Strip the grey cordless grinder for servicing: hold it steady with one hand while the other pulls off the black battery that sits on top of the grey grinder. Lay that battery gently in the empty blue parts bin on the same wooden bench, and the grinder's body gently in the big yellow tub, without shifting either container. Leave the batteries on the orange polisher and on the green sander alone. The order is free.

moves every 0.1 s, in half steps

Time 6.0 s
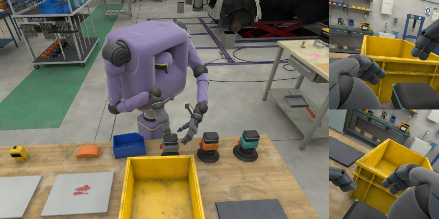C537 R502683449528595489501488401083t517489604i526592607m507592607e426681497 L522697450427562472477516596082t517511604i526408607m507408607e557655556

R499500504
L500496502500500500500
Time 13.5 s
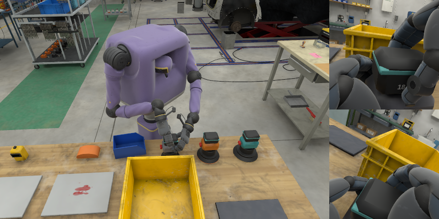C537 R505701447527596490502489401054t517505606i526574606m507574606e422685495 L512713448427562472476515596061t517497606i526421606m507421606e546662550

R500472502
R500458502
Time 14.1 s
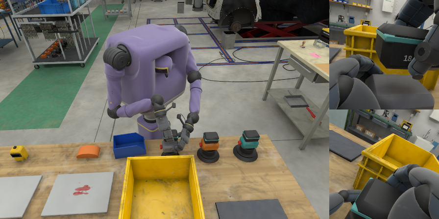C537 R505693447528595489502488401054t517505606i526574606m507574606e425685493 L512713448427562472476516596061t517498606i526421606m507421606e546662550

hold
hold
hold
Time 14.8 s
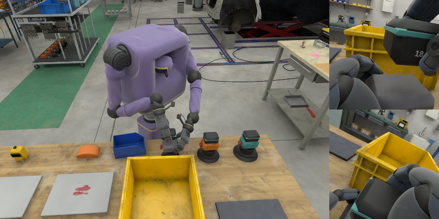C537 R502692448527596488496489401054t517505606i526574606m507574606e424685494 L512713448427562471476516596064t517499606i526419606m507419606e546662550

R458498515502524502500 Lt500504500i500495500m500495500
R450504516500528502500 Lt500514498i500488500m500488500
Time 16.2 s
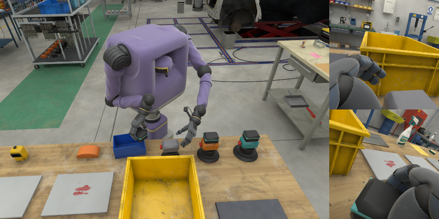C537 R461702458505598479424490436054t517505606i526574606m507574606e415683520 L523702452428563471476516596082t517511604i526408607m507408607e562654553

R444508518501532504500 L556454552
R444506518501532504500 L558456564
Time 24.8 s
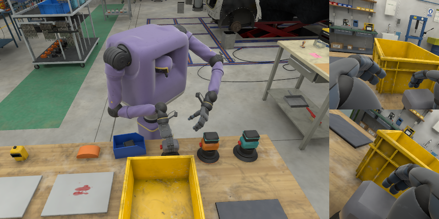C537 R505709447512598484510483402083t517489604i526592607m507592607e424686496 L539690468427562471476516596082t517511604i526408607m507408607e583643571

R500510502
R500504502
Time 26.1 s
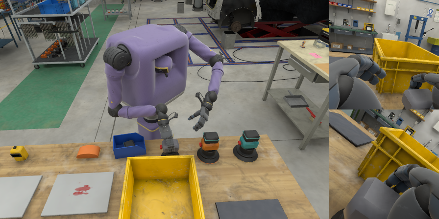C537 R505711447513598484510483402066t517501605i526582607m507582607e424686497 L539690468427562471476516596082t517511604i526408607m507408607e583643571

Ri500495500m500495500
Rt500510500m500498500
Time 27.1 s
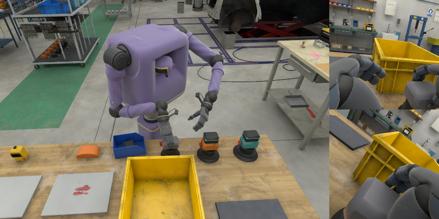C537 R505705447512598484508483402061t517504606i526579606m507579606e426686496 L539690468427562471476516596082t517511604i526408607m507408607e583643571

R499400496498514498500
R497398486500516500500
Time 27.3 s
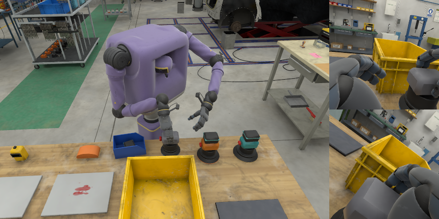C537 R505692446512598483501483402061t517504606i526579606m507579606e431686495 L539690468427562471476516596082t517511604i526408607m507408607e583643571

R495400475500516500500
R492402461498516500500
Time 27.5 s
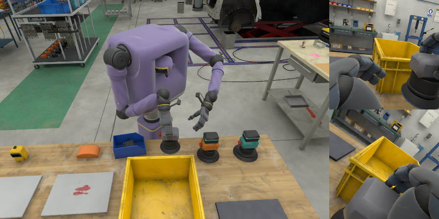C537 R504682442511598482495483402061t517503606i526579606m507579606e438686492 L539690468427562471476516596082t517511604i526408607m507408607e583643571

R490406453498518500500
R489410447500518500500
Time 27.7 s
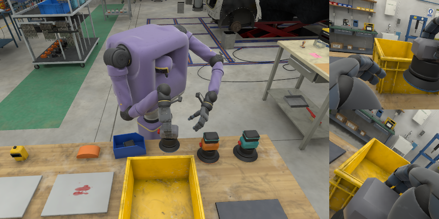C537 R503673437509598481488483402061t517504606i526579606m507579606e445684486 L539690468427562471476516596082t517511604i526408607m507408607e583643571

R490412441500518500500e576474464
R489416437500518500500e589472484
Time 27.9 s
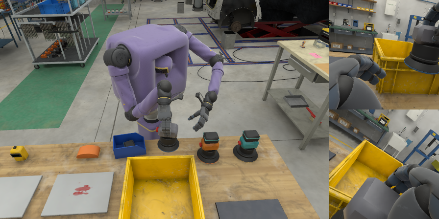C537 R502664430508598481482483403061t517503606i526579606m507579606e453681482 L539690468427562471476516596082t517511604i526408607m507408607e583643571

R488422433500520500500e586466482
R487428427498522502500e570460465
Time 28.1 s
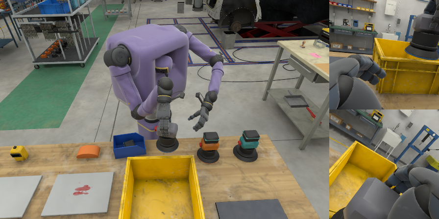C537 R501657422507598481474484405061t517504606i526579606m507579606e462677480 L539690468427562471476516596082t517511604i526408607m507408607e583643571

R485438419498524502500e553456450
R485450415498524500500
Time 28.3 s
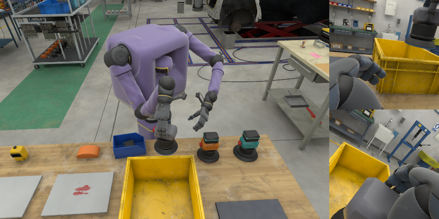C537 R499652413504598481466483408061t517504606i526579606m507579606e468672475 L539691468427562471476516596082t517511604i526408607m507408607e583643571

R484466411498526500500
R483484409498526500500
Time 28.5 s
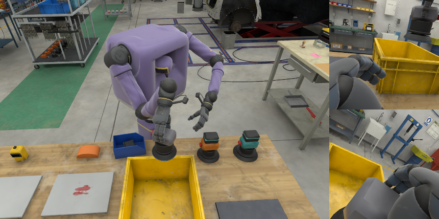C537 R497650403502598481457483411061t517503606i526579606m507579606e470668469 L539690468427562471476516596082t517511604i526408607m507408607e583643571

R483502409498526500500
R484520413498526498500
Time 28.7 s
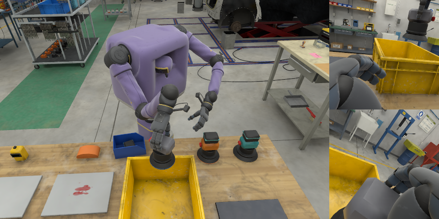C537 R495651392500598480448483416061t517504606i526579606m507579606e471664465 L539690468427562471476516596082t517511604i526408607m507408607e583643571

R486530423498524498500
R489534435498520500500
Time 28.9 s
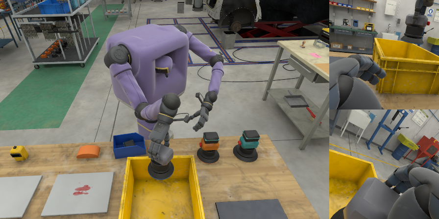C537 R494656384499598481441484421061t517504606i526579606m507579606e471662462 L539690468427562471476516596082t517511604i526408607m507408607e583643571

R492528451498516500500
R494516471498510500500
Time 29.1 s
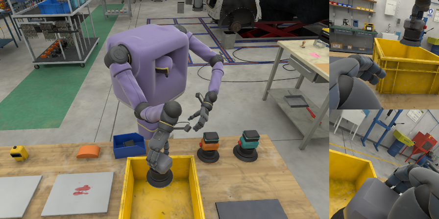C537 R493660379497598481437483424061t517504606i526579606m507579606e471660460 L539691468427562471476516596082t517511604i526408607m507408607e583643571

R497504486
R498496498498502498500
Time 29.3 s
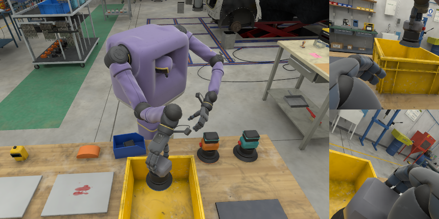C537 R493661377497598480436483425061t517504606i526579606m507579606e471659459 L539690468427562471476516596082t517511604i526408607m507408607e583643571

R499492504
hold
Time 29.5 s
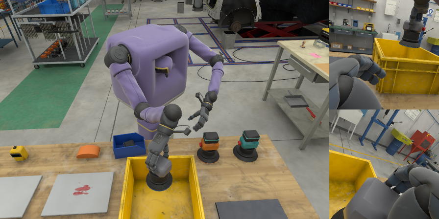C537 R493661377498598480436483425061t517504606i526579606m507579606e471659459 L539690468427562471476516596082t517511604i526408607m507408607e583643571

hold
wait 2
R501488506
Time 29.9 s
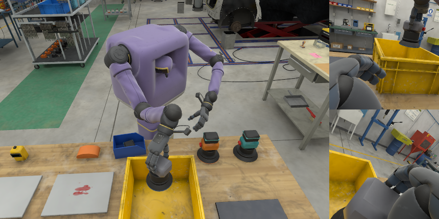C537 R493661377498598480436483425061t517504606i526579606m507579606e471660459 L539690468427562471476516596082t517511604i526408607m507408607e583643571

hold
hold
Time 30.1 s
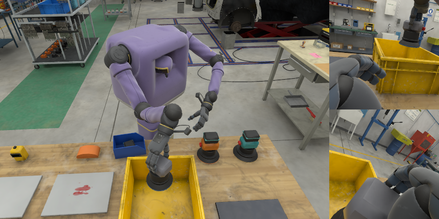C537 R493661377498598480436483425061t517504606i526579606m507579606e471659459 L539690468427562471476516596082t517511604i526408607m507408607e583643571

hold
R499502504
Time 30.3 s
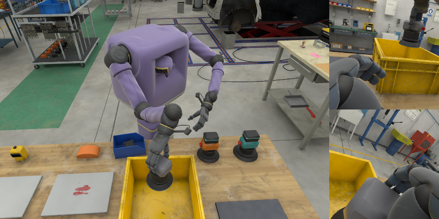C537 R493661377498598480436483425061t517504606i526579606m507579606e471659459 L539690468427562471476516596082t517511604i526408607m507408607e583643571

R499518504
R499542504
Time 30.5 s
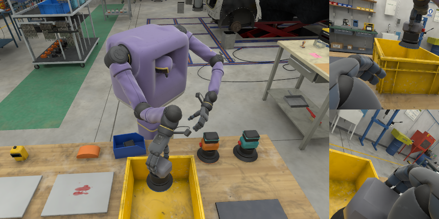C537 R493664377498598480436483425061t517503606i526579606m507579606e471661460 L539690468427562471476516596082t517511604i526408607m507408607e583643571

R499560504
R499578504500500502500e481526516
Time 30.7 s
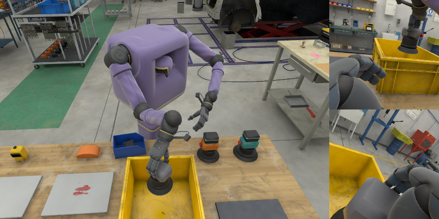C537 R493669377498598480436483425061t517503606i526579606m507579606e470663462 L539690468427562471476516596082t517511604i526408607m507408607e583643571

R499588504e478524515
R499596504
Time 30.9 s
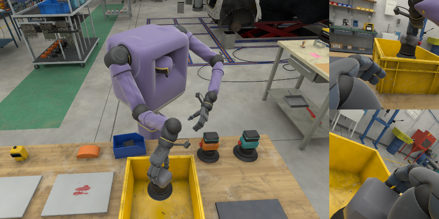C537 R493682377497598480436483425061t517504606i526579606m507579606e467666464 L539690468427562471476516596082t517511604i526408607m507408607e584643571

R499592504
R499582504
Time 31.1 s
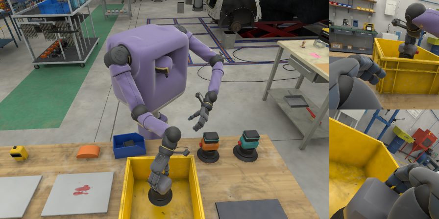C537 R493693377497598480436483425061t517503606i526579606m507579606e466668466 L539690468427562471476516596082t517511604i526408607m507408607e584643571

R499568504
R499552504
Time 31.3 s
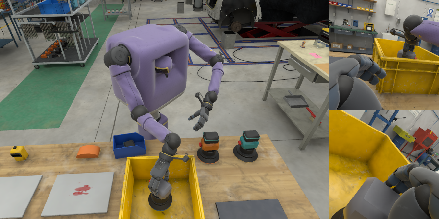C537 R493702377497598480436483425061t517503606i526579606m507579606e465669467 L539690468427562471476516596082t517511604i526408607m507408607e584643571

R499536504
R499520504
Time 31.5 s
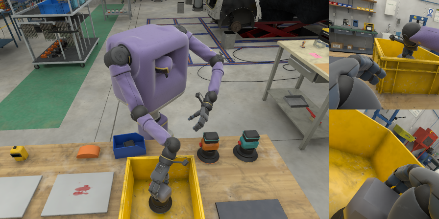C537 R493707377497598480436483425061t517504606i526579606m507579606e465670467 L539690468427562471476516596082t517511604i526408607m507408607e584643571

R501510504
R501502504
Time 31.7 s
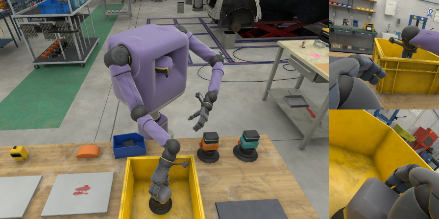C537 R493709377497598480436483425061t517504606i526579606m507579606e465670467 L539690468427562471476516596082t517511604i526408607m507408607e584643571

hold
R499498506
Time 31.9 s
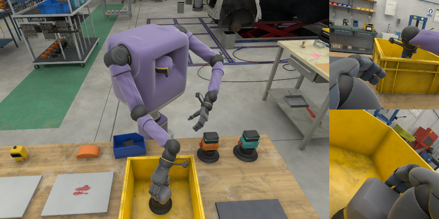C537 R493709377497598480436483425061t517504606i526579606m507579606e465669467 L539690468427562471476516596082t517511604i526408607m507408607e584643571

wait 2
R499492504
hold
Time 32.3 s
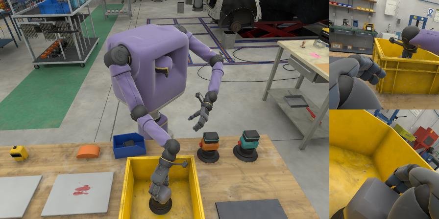C537 R493709377497598480436483425061t517504606i526579606m507579606e465669467 L539691468427562471476516596082t517511604i526408607m507408607e583643571

hold
hold
R499490504
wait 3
Rt502541491i500473495m500485499
R498496502t500520499i500487499m500493500
Rt500499500i500501500m500501500
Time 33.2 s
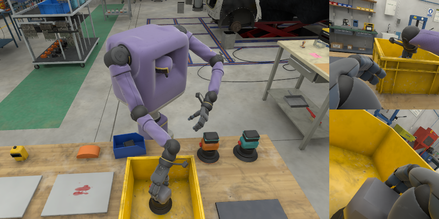C537 R492709377497598480436483425061t517503606i526580606m507580606e465670467 L539690468427562471476516596082t517511604i526408607m507408607e584643571

R499496504500500500500t500498500i500502500m500502500
Rt500496500i500504500m500504500
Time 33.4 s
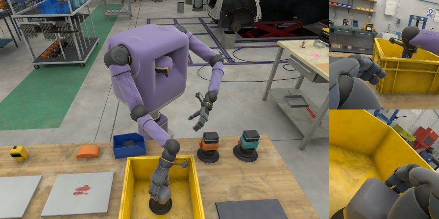C537 R492709377497598480436483425065t517501606i526581606m507581606e465669467 L539690468427562471476516596082t517511604i526408607m507408607e584643571

Rt500487498i500511500m500511500
R501496506t500485497i500512500m500512500
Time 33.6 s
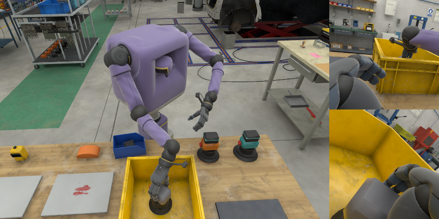C537 R492709377497598480436483425072t517497606i526585607m507585607e465669467 L539690468427562471476516596082t517511604i526408607m507408607e583643571

Rt500490498i500509500m500509500
Ri500503500m500502500
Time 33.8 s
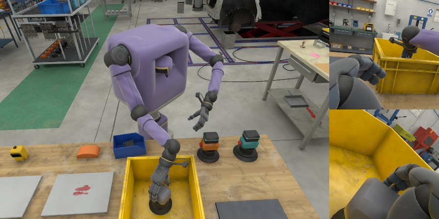C537 R493709377497598480436483425083t517488604i526593607m507593607e465669467 L539690468427562471476516596082t517511604i526408607m507408607e583643571

Rt500501500i500499500
hold
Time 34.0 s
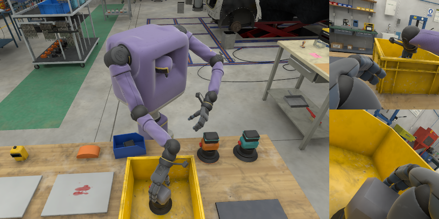C537 R493709377497598480436483425083t517488604i526593607m507593607e465669467 L539690468427562471476516596082t517511604i526408607m507408607e583643571

R498494502
R501488504
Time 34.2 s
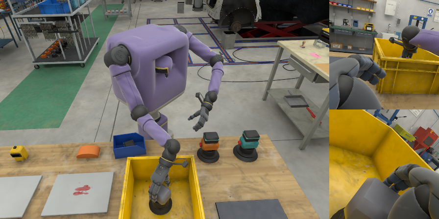C537 R493709377497598480436483425083t517489604i526592607m507592607e465669467 L539690468427562471476516596082t517511604i526408607m507408607e583643571

R501472504
R501452504
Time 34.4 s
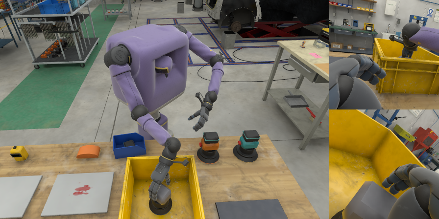C537 R493705377497598480436483425083t517489604i526592607m507592607e465669467 L539690468427562471476516596082t517511604i526408607m507408607e583643571

R501430504
R501412506
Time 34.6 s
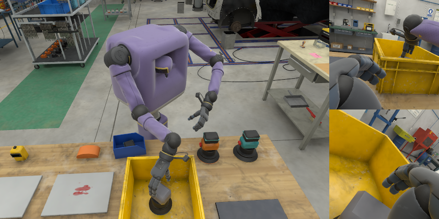C537 R493697378497598480436483425083t517489604i526592607m507592607e466669467 L539690468427562471476516596082t517511604i526408607m507408607e583643571

R502406508
R504408509
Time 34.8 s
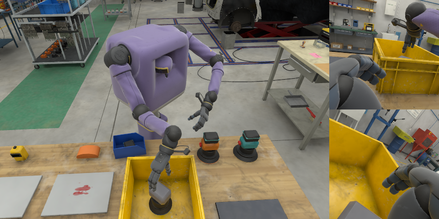C537 R494687378497598480436483425083t517489604i526592607m507592607e467668467 L539690468427562471476516596082t517511604i526408607m507408607e583643571

R504424507
R501448506
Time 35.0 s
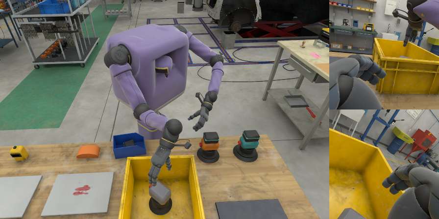C537 R494680379497598480436483425083t517489604i526592607m507592607e469666466 L539690468427562471476516596082t517511604i526408607m507408607e583643571

R501472504
hold
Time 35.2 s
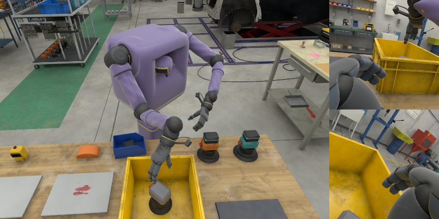C537 R494678379497598480436483425083t517489604i526592607m507592607e470666465 L539690468427562471476516596082t517511604i526408607m507408607e583643571

R498496502
R498496502498500500500
hold
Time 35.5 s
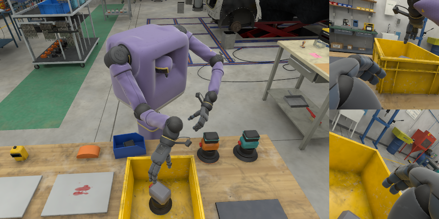C537 R494678379497598480436483425083t517489604i526592607m507592607e470666465 L539690468427562471476516596082t517511604i526408607m507408607e583643571

hold
R498498502
hold
R496500501
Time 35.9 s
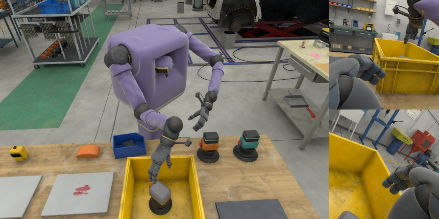C537 R494678379497598479436482425083t517489604i526592607m507592607e470666465 L539690468427562471476516596082t517511604i526408607m507408607e583643571

hold
hold
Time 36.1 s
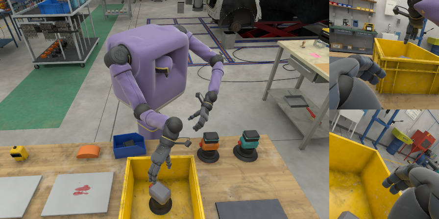C537 R494679379497598479436482425083t517489604i526592607m507592607e469666465 L539690468427562471476516596082t517511604i526408607m507408607e583643571

hold
hold
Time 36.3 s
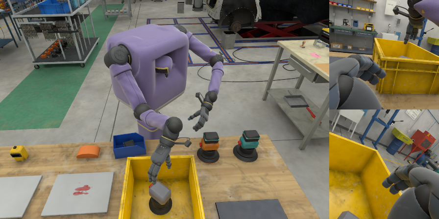C537 R494679379497598479436482425083t517489604i526592607m507592607e469666465 L539690468427562471476516596082t517511604i526408607m507408607e583643571

hold
hold
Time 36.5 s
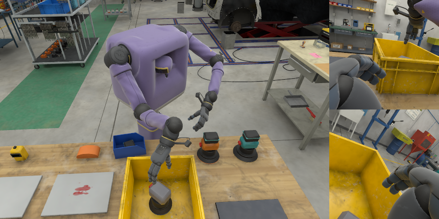C537 R494679379497598479436482425083t517489604i526592607m507592607e469666465 L539690468427562471476516596082t517511604i526408607m507408607e583643571

hold
hold
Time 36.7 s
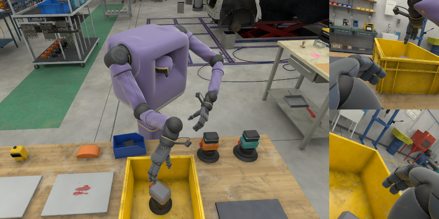C537 R494679379497598479436482425083t517489604i526592607m507592607e469666465 L539690468427562471476516596082t517511604i526408607m507408607e583643571

hold
hold
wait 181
done
